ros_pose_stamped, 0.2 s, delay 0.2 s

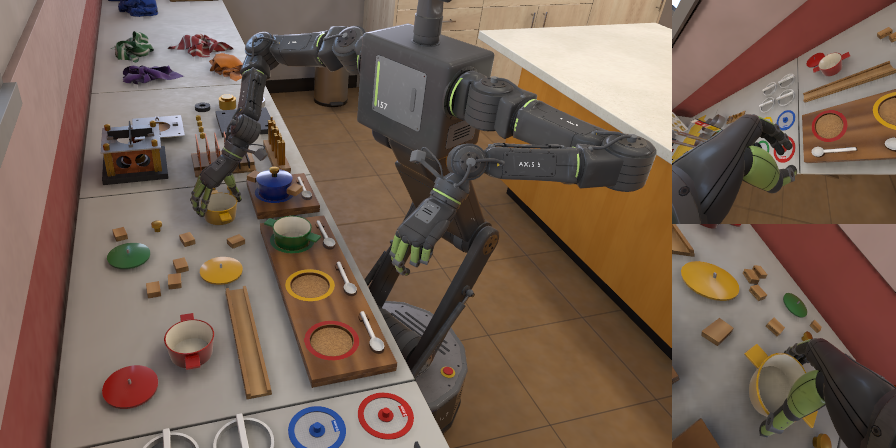R 421 -322 43, -1 -1 -100, 100 -2 -1, 96, tips 15 -13 123, 21 105 124, 4 105 125, -12 106 121, -28 105 102. L 384 336 230, 0 0 -100, -100 0 0, 23, tips 15 -28 124, 24 -66 126, 6 -65 125, -10 -40 66, -21 -39 59. Base. Camera 1114 915 936, -56 -61 -56, -76 65 4
right_pose: {position: {x: 0.4207, y: -0.3223, z: 0.0426}, orientation: {x: -0.716, y: -0.698, z: 0.006, w: 0.001}}
right_gripper: {position: 0.0960}
right_thumb: {thumb_x: 0.0147, thumb_y: -0.0130, thumb_z: 0.1225}
right_index: {index_x: 0.0214, index_y: 0.1052, index_z: 0.1244}
right_middle: {middle_x: 0.0037, middle_y: 0.1054, middle_z: 0.1248}
right_ring: {ring_x: -0.0122, ring_y: 0.1059, ring_z: 0.1211}
right_little: {little_x: -0.0279, little_y: 0.1047, little_z: 0.1020}
left_pose: {position: {x: 0.3844, y: 0.3356, z: 0.2297}, orientation: {x: 0.709, y: -0.706, z: -0.001, w: 0.001}}
left_gripper: {position: 0.0229}
left_thumb: {thumb_x: 0.0152, thumb_y: -0.0277, thumb_z: 0.1238}
left_index: {index_x: 0.0240, index_y: -0.0658, index_z: 0.1256}
left_middle: {middle_x: 0.0064, middle_y: -0.0655, middle_z: 0.1251}
left_ring: {ring_x: -0.0100, ring_y: -0.0399, ring_z: 0.0659}
left_little: {little_x: -0.0215, little_y: -0.0393, little_z: 0.0595}
base: {forward: 0.0000, left: 0.0000, turn_left: 0.000}

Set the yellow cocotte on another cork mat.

right_pose: {position: {x: 0.4208, y: -0.3223, z: 0.0425}, orientation: {x: -0.716, y: -0.698, z: 0.006, w: 0.001}}
right_gripper: {position: 0.0844}
right_thumb: {thumb_x: 0.0146, thumb_y: -0.0049, thumb_z: 0.1251}
right_index: {index_x: 0.0204, index_y: 0.0965, index_z: 0.1268}
right_middle: {middle_x: 0.0037, middle_y: 0.0987, middle_z: 0.1261}
right_ring: {ring_x: -0.0122, ring_y: 0.0959, ring_z: 0.1214}
right_little: {little_x: -0.0276, little_y: 0.0961, little_z: 0.1060}
left_pose: {position: {x: 0.3847, y: 0.3357, z: 0.2296}, orientation: {x: 0.709, y: -0.706, z: -0.001, w: 0.001}}
left_thumb: {thumb_x: 0.0154, thumb_y: -0.0270, thumb_z: 0.1239}
left_index: {index_x: 0.0240, index_y: -0.0657, index_z: 0.1255}
left_middle: {middle_x: 0.0065, middle_y: -0.0654, middle_z: 0.1251}
left_ring: {ring_x: -0.0101, ring_y: -0.0403, ring_z: 0.0658}
left_little: {little_x: -0.0214, little_y: -0.0396, little_z: 0.0591}
